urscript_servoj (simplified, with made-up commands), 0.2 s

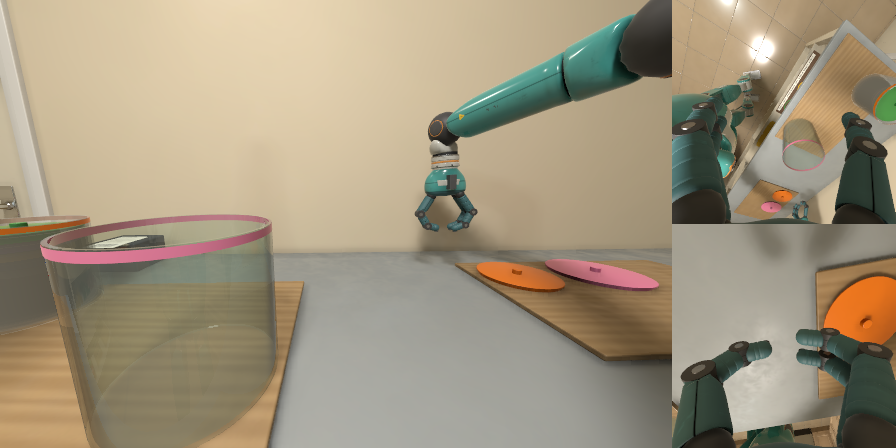R joints 92 87 -94 66 -73 82 -55, 470 -574 973, -5 -5 -100, -62 -78 7, 24, tips 0 -21 130, 12 20 131, -12 20 131. L joints 133 79 -83 94 -55 112 44, 388 268 1270, 0 0 -100, 100 -8 0, 126, tips 0 75 145, 12 -74 147, -12 -74 147. Torso joints 476. Base. Head -35 10. Camera 185 -54 1086, 81 -56 -18, -57 -82 0
right: servoj([1.6117, 1.5098, -1.6491, 1.1453, -1.2808, 1.4360, -0.9606])
right: rq_move(207)
right: set_thumb([0.000, -0.021, 0.130])
right: set_index([0.012, 0.020, 0.131])
right: set_middle([-0.012, 0.020, 0.131])
left: servoj([2.3236, 1.3802, -1.4498, 1.6336, -0.9680, 1.9594, 0.7699])
left: rq_move(0)
left: set_thumb([0.000, 0.075, 0.145])
left: set_index([0.012, -0.074, 0.147])
left: set_middle([-0.012, -0.074, 0.147])
set_torso([0.476])
set_base([0.000, 0.000, 0.0000])
set_head([-0.6112, 0.1762])

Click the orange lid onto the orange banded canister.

right: servoj([1.6147, 1.5087, -1.6492, 1.1494, -1.2832, 1.4382, -0.9549])
left: servoj([2.3214, 1.3848, -1.4500, 1.6333, -0.9701, 1.9586, 0.7643])
set_base([-0.019, -0.027, -0.0704])
